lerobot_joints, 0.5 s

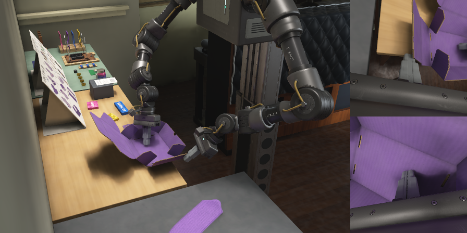R joints 42 13 -89 75 -36 -33 90, 443 7 798, 18 35 -92, 59 -78 -18, 0. L joints -1 50 -63 110 18 -34 59, 360 253 849, 63 -27 -72, -16 -96 23, 0. Torso joints 929. Base. Camera 832 1291 1650, -33 -81 -48, -92 38 -1
{"right_j1.pos": 42.5, "right_j2.pos": 12.7, "right_j3.pos": -88.8, "right_j4.pos": 74.7, "right_j5.pos": -36.2, "right_j6.pos": -32.9, "right_j7.pos": 89.6, "right_grip.pos": 0, "left_j1.pos": -1.5, "left_j2.pos": 49.9, "left_j3.pos": -63.0, "left_j4.pos": 110.2, "left_j5.pos": 17.7, "left_j6.pos": -33.7, "left_j7.pos": 58.8, "left_grip.pos": 0, "t1.pos": 929.0, "forward.pos": 0.0, "left.pos": 0.0, "turn_left.pos": 0.0}

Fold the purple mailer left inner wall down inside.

{"right_j1.pos": 42.1, "right_j2.pos": 12.0, "right_j3.pos": -89.2, "right_j4.pos": 72.6, "right_j5.pos": -35.6, "right_j6.pos": -31.7, "right_j7.pos": 88.7, "right_grip.pos": 5, "left_j1.pos": 13.9, "left_j2.pos": 51.8, "left_j3.pos": -63.5, "left_j4.pos": 116.6, "left_j5.pos": -16.2, "left_j6.pos": -35.9, "left_j7.pos": 90.2, "left_grip.pos": 0, "t1.pos": 928.6, "forward.pos": 0.0, "left.pos": 0.0, "turn_left.pos": 0.0}
